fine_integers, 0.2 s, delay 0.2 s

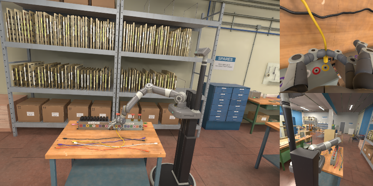R 763 -63 57, 37 -7 -93, 93 -4 37, 0, tips 0 -13 159, 30 93 177, 0 8 162, -30 93 177. Base. Camera 830 1588 925, -18 -95 -24, -98 16 8
76257,-6285,5744,20431,19340,3260,0,0,-1334,15885,3034,9328,17653,0,763,16198,-3034,9329,17653,0,0,0

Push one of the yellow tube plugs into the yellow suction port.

76495,-8082,5587,20808,18777,3202,0,0,-510,15366,3034,9369,17616,0,-640,15283,-3034,9370,17616,2,0,-2
